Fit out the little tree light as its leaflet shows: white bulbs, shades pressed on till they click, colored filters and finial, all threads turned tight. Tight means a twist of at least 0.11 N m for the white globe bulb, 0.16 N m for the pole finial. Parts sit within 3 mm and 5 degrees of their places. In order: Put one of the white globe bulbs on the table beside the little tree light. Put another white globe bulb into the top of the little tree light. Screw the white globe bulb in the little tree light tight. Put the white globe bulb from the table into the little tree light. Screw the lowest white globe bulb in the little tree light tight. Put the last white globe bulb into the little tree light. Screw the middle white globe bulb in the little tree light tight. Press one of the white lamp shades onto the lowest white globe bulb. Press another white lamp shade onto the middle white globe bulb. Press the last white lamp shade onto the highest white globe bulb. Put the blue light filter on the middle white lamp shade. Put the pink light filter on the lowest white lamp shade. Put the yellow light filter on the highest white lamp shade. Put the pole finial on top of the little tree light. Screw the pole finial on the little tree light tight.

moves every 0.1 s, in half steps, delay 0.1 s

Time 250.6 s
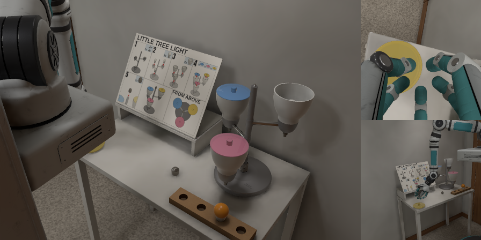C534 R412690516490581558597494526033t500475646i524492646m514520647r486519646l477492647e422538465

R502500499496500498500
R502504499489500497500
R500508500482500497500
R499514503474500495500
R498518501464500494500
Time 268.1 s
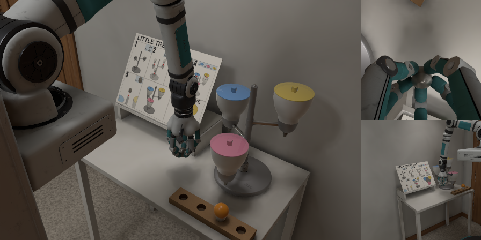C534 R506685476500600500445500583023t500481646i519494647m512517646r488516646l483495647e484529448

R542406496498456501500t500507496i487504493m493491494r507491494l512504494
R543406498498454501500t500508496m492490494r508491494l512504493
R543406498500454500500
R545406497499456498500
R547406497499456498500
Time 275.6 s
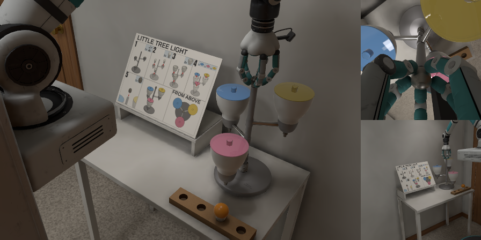C534 R557619475500600500451500413027t500479646i521493647m513518646r487517646l480493647e488502421

R499498498500402500500m501501500r499502500
R499498498500400500500t500498500l498499500
R499498498500402500500i501500500
R499498498500402500500
R499498498500400500500l499500500
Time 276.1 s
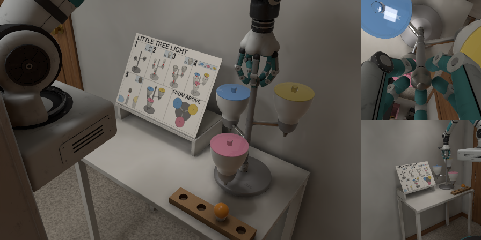C534 R557620475500600500540500409033t500476646i523492646m514520646r486520646l477492646e488503421

R498498497500400500500m500501500
R498498497500400500500l499500500
R501498497500400500500
R501498497500400500500
R499498498500402500500
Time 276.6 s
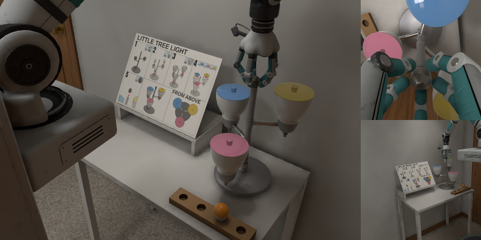C534 R557619475501600500598500481033t500475646i523492646m514520646r486520646l476492646e488502421

R499498498500402500500
R499498498500400500500
R499498498500400500500
R499498498500400500500
R499498498500400500500
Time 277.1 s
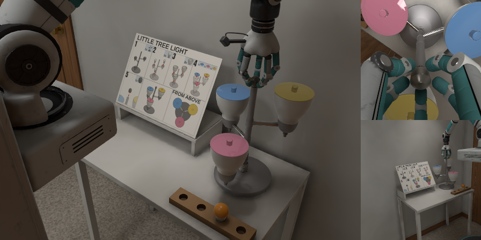C534 R557619475500600500572500569033t500475646i523492646m514520646r486520646l476492646e488502421

R499498498500402500500
R499498498500402500500
R498498497500400500500
R498498497500400500500
R499498498499400498500
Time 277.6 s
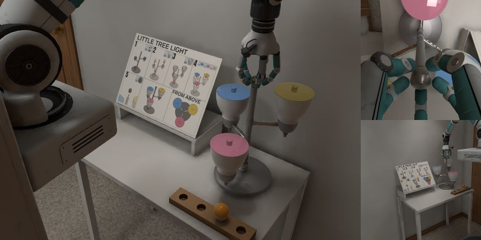C534 R557619475499600500485500599033t500475646i523492646m514520646r486520646l476492646e489503421

R499498498499400498500
R499498498500408500500
R499498498500444500500
R499500498500482500500
hold
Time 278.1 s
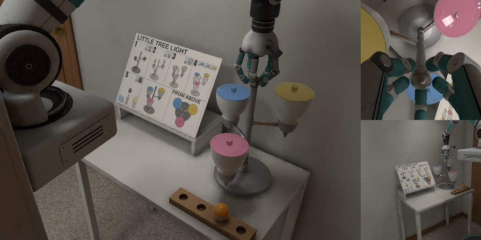C534 R557619475500600500423500563033t500475646i523492646m514520646r486520646l476492646e489503421

R499498498
Rt500501500i499501500m500499500r501499500l501501500
Rt500504500i496502500m498497500r503496500l504502500
R499498498500504500500
Rt500504500i496502500m498497500r503496500l505501500
R499498498500506500500t500505500i496501500m498496500r503496500l505501500
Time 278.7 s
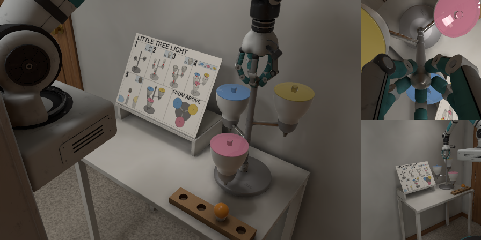C534 R557620475500600500423500564028t500478646i521493646m513519646r488517647l479493647e489503421

R499498498500512500500t500499500i495501500m498496500r500499500l505501500
R498498497500522500500t500499500i500500499m499498501l501500500
R498500497502552499500t500504498i495502497m497497498r503495497l505501497
R499500498502582499500t500508497i491504495m494493495r507491495l510503495
R499498498500596500500t500511496i487505494m492490493r508488493l514503493
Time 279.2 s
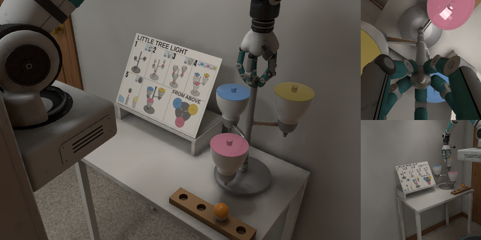C534 R557619475500600500447500585024t500479647i519493646m512516647r489516647l481495647e488502421

R499498498500600500500i488505494l513503493
R499498498500600500500
R499498498500600500500t500508495
R499498498500600500500
R499498498500600500500
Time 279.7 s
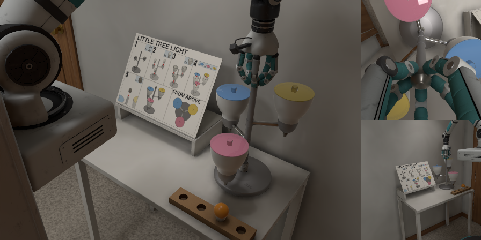C534 R557620475500600500530500595022t500481647i518493646m512515646r489515647l482495647e489503421

R499498498502600499500
R499498498502600499500
R499498498500600500500
R499498498501600502500
R499498498500598500500
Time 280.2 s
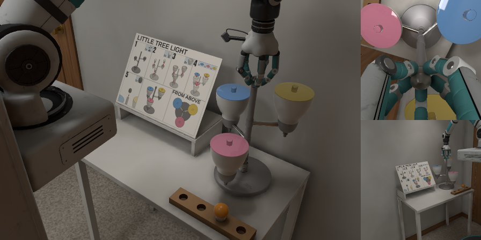C534 R557620475500600500598500521023t500480646i518493646m512515646r489515647l481495647e489503421

R499498498500598500500
R497498499502600499500
R497498499502600499500
R499498498500600500500
R499498498500600500500
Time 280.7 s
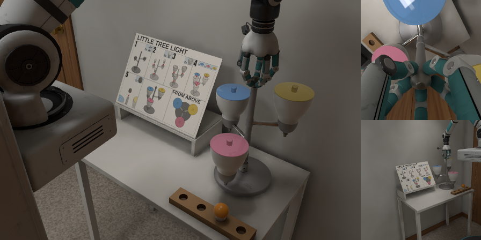C534 R557620475500600500574500432023t500480646i518493646m512515646r489515647l481495647e489503421

R499498498500600500500m493492494l512501493
R499498498500600500500
R499498498500600500500
R499498498500600500500
R499498498500600500500
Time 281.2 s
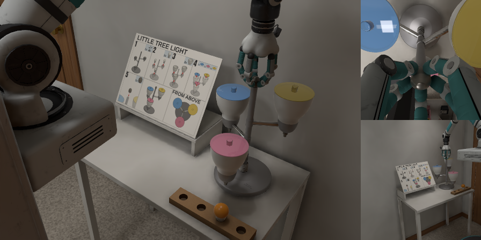C534 R557620475500600500496500400023t500480646i518493646m512515646r489515647l481495646e489503421

R499498498500592500500
R499498498500556500500
hold
R499498498500502500500i488506493m493492495l512502494
hold
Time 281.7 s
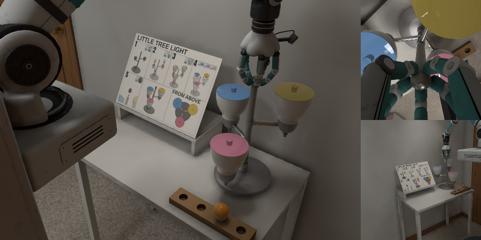C534 R557620475500600500438499422023t500480646i518493646m512515646r489515647l481495646e489503421

Rt500506497i491504495m495494496r506491495l509501496
Rt500502500i497501499m498498499r502497499l503500499
R499498498502496499500t500499500i500499500m501500500r500501500l499500500
Ri501500500
R499498498500494500500t500499500i501500500m501500500r500501500
R499498498500490500500m501501499r500501499l499499499
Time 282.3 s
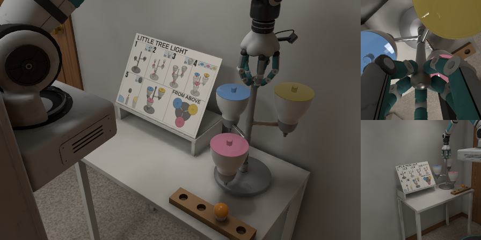C534 R557620475500600500439500421026t500479647i519493647m513517647r488517647l480495647e489503421

R499498498500478500500t500497499i503499499m502503499r498502499l497499499
R499498498500448500500r498502499
R499498498500416500500t500498500i502499500m501502500l498499500
R498498497500402500500i502499501r499502501
R498498497500400500500t500499501l499499501
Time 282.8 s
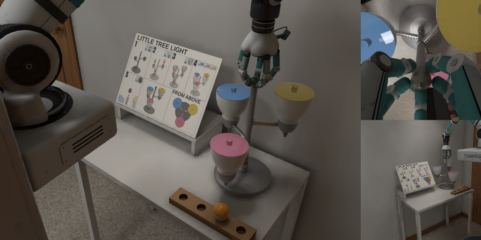C534 R557620475500600500475500403031t500476646i522493646m515519646r486519646l477494646e489503421

R499498498500402500500r499501500
R499498498500402500500m500501501l499499501
R499498498500400500500
R499498498502400499500
R499498498500400500500
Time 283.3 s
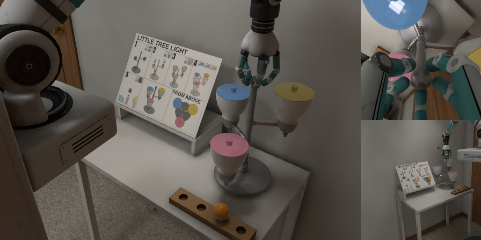C534 R557620475500600500565500424034t500475647i523492647m515520647r485520646l476493647e489503421

R498498497500400500500i501500500
R499500498500400500500
R499498498500402500500
R499498498500402500500
R499498498500400500500
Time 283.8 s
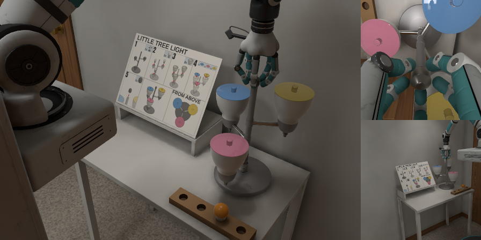C534 R557620475500600500600500509034t500475647i524492647m515521647r485520646l476493647e488503421

R499498498500400500500
R499498498500400500500
R498498497500400500500
R498498497500402500500
R499498498500402500500
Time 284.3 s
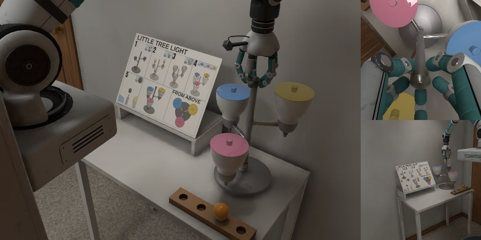C534 R557620475500600500549500587034t500475647i524492647m515521647r485520646l476493647e489502421

R501498497500400500500
R499500498500400500500
R499498498500400500500
R499498498499400498500
R499498498499408498500
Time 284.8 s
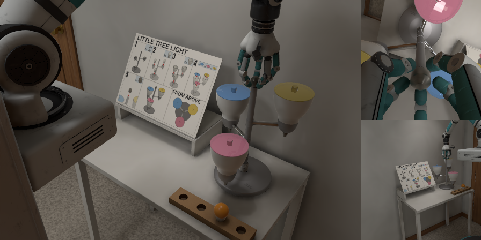C534 R557620475499600500457500590034t500475647i524492647m515521647r485520646l476493647e489503421

R499498498500444500500
R499498498500480500500
hold
hold
R499498498500504500500t500502500i498501500m499498500r501499500l502500500
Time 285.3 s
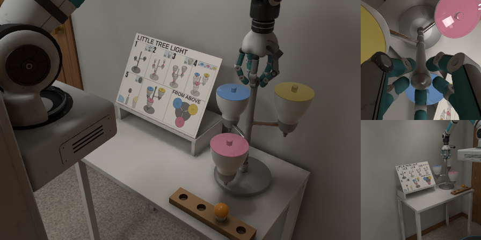C534 R557620475500600500422500562034t500475647i524492647m515521647r485520646l476493647e489503422

Rt500505500i495502500m497495500r503497500l505501500
R499498498500504500500t500505500
R499498498502506499500t500505500i495502500m497495500r503496500l505502500
R498498497502512499500t500501500i495502500m496495500r503496501l505502500
R498498497500522500500i499500499m499499499r502496500l503501499
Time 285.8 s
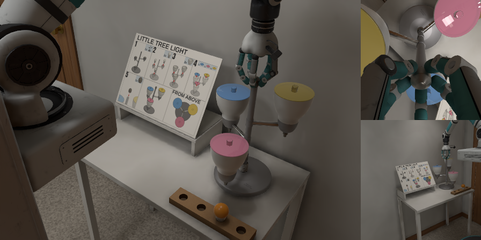C534 R557620475500600499424500565026t500479647i520493647m513517647r487518646l480493647e489503421

R499500498501552502500t500503499i497501498m497497498r501498499l504501498
R499500498501584502500t500507497i493503496m495493495r504495496l509502495
R498498497500598500500t500510496i488505494m492490494r506491494l512503494
R499498498500600500500t500510495i487506493m491488493r507489493l514503493
R499498498500600500500
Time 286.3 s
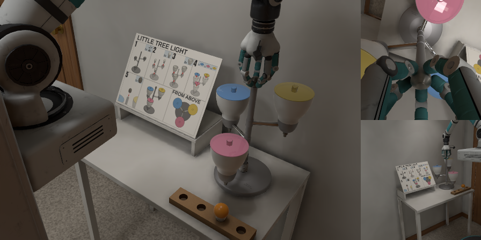C534 R557620475500600500464500593023t500480647i519493647m512516647r489516647l481495647e489503421

R499498498500598500500m492489493
R499498498500598500500r506490494
R499498498500600500500l514502493
R499498498500600500500
R499498498500600500500
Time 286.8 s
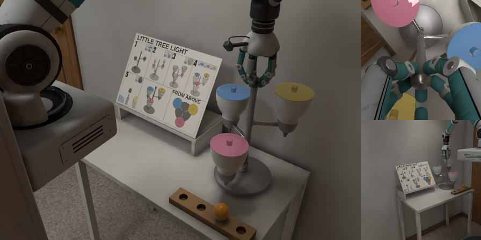C534 R557620475500600500563500578022t500481647i518493646m511516647r489516646l481495647e489503421

R499498498500600500500
R499498498502600499500
R499498498502600499500
R499498498500600500500
R499498498500600500500i489506494m493489493r506489493
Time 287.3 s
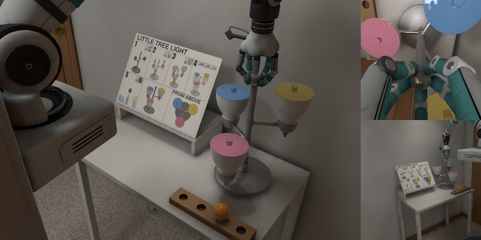C534 R557620475500600500600500493022t500481647i518493646m511516647r489516646l481494647e489503421

R499498498500600500500
R499498498500598500500
R499498498500598500500
R499498498502600499500
R499498498502600499500
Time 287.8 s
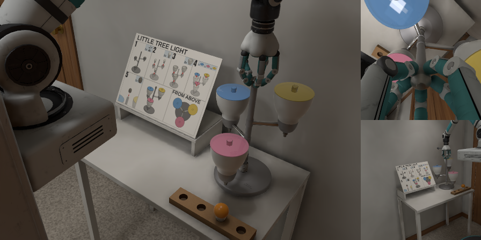C534 R557620475500600500552500414022t500481647i518494646m511516647r489516646l481494647e489503422

R499498498500600500500
R499498498500600500500
R499498498500600500500
R499498498500592500500
R499498498500556500500
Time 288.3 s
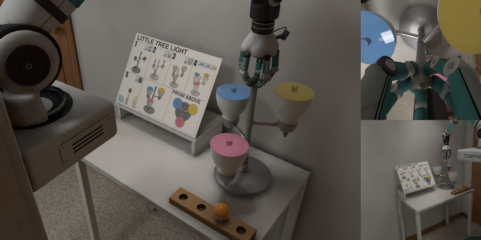C534 R557620475500600500459500409022t500481647i518494646m511516647r489516646l482494647e489503421

R499498498500520500500
Rt500508496i491506495m495490495r505491495l512501494
Rt500506497i493506496m496491496r503492496l511500495
Rt500505498i495504497m497493497r503494497l508500496
R499498498500498500500t500502499i498501499m499498499r501498499l503500499
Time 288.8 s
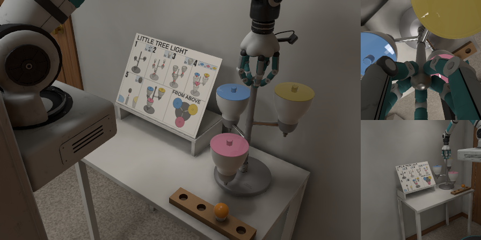C534 R557620475500600500437500422022t500481647i519494646m511516647r489516646l482494647e489503421

R499498498500496500500t500499500i500499500m500500499r500500499l500501500
R499498498500494500500r500501500l499500500
R499498498500494500500i501500500m500500499
R499498498500490500500t500499500i501500500m501500500r500501500l499500500
R499498498500478500500t500497500i503499500m502502500r498502500l497499500
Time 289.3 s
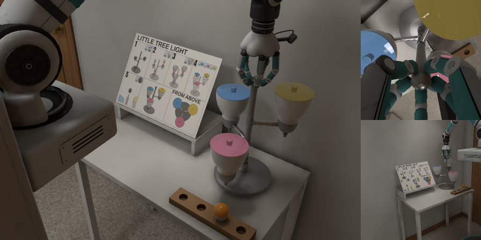C534 R557620475500600500440500420026t500479647i520493647m512517647r488517646l480494647e489503421

R499498498500448500500t500495500i504499500m503503500r497504500l496499500
R499498498500416500500t500496500i503499500m503503500r498503500
R498498497500404500500m502502500r499501500
R498498497500402500500
R499498498500400500500
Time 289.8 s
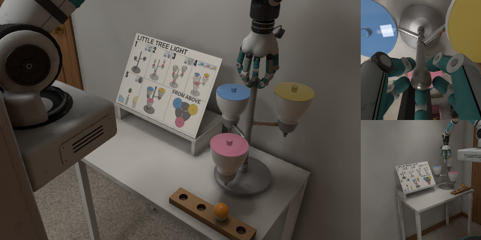C534 R557620475500600500494500400034t500475647i523492647m515521647r486520646l476493647e489503421

R499498498500400500500l500499499
R499498498500400500500m499499500
R499498498500400500500
R499498498500400500500
R499498498501402502500
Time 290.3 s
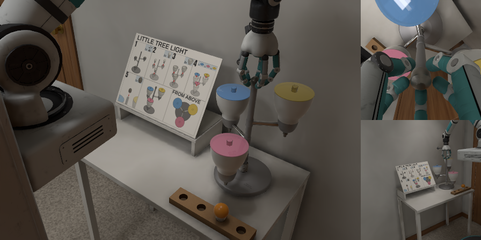C534 R557620475500600500579499438034t500475647i524492647m515520647r486520646l476492646e489503422

R498498497501402502500
R500500496500400500500
R501498497500400500500
R499498498500400500500
R499498498500400500500
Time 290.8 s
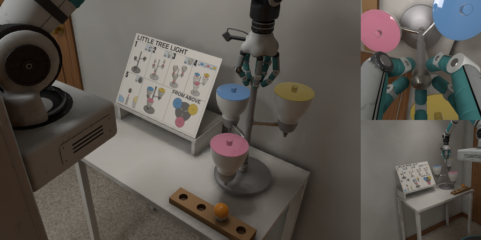C534 R557620475500600500596500529034t500475647i524492647m514520647r486520646l476492646e489503421

R499498498500402500500
R499498498500402500500
R499498498500400500500
R499498498500400500500
R499498498500400500500
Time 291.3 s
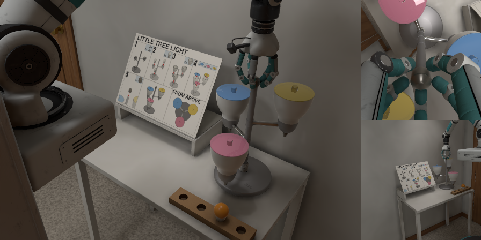C534 R557620475500600500532500595034t500475647i524492647m514520647r486520646l476492646e489503421

R499498498500400500500
R499498498500402500500
R499498498500402500500
R499498498500408500500
R498498497500442500500
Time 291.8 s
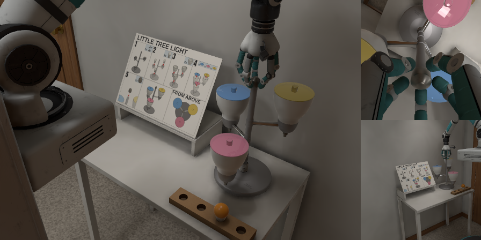C534 R557620475500600500449500586034t500475647i524492647m514520647r486520646l476492646e489503422

hold
R499498498
hold
Rt500503500i498501500m499498500r501499501l501500501
Rt500506500i495502500m497496500r503496501l504501501
R499498498500504500500i495502500m497495500r503496500l504502500
